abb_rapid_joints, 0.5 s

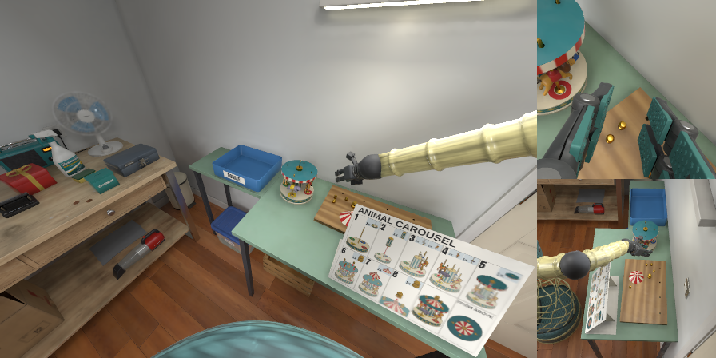R joints 129 29 31 109 50 24 91, 865 -136 203, 67 22 -71, 31 -95 1, 38. Torso joints 671. Camera 133 23 711, 76 21 -62, 27 -96 0
MoveAbsJ [129.3,28.9,31.4,108.9,50.3,24.5,90.7], vmax, fine, tool0;
g_MoveTo 38.3;
Set_torso [670.7];

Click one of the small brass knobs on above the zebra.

MoveAbsJ [121.5,37.3,29.7,104.1,39.0,13.1,83.0], vmax, fine, tool0;
